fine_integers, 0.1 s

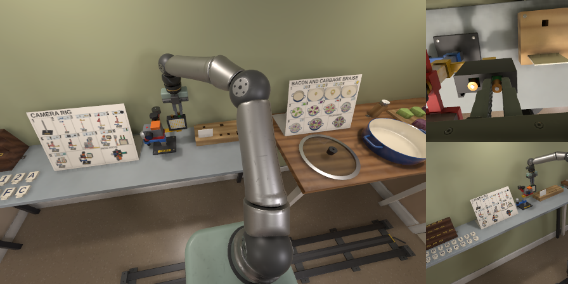R 630 198 231, 0 1 -100, 0 -100 -1, 12. Base. Camera 9 137 721, 64 -11 -76, -17 -99 0
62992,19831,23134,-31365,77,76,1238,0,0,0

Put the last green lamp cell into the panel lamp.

62991,19830,22634,-31362,78,67,38,-1,19,0
